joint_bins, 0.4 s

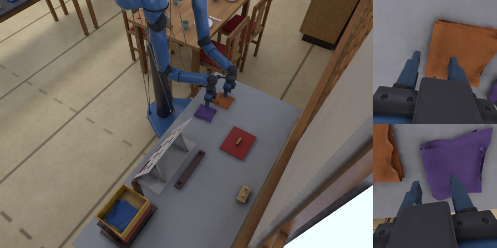R joints -16 -3 100 -2 -98 8, 407 -130 63, 0 -4 -100, 13 -99 4, 52. L joints -22 9 81 2 -90 23, 461 51 37, -1 -3 -100, 0 -100 3, 50. Torso joints 784. Base. Camera 947 -1230 1531, -32 48 -82, 83 55 0

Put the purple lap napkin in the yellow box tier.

126 129 109 128 146 131 140 128 129 121 128 135 128 137 128 128 128 128
